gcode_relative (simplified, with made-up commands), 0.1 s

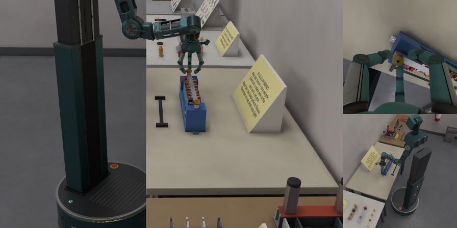R 376 191 140, 0 0 -100, 50 -87 0, 42, tips 0 -30 152, 25 14 152, -25 14 152. Base. Camera 1209 -1569 856, -42 80 -44, 88 48 3

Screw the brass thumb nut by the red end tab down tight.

G91 G1 X-0.5 Y0.1 Z-0.3 A0.0 B0.0 C0.2 S41.5
M100 (thumb) 0.0 1.5 0.0
M100 (index) -1.6 -1.0 0.0
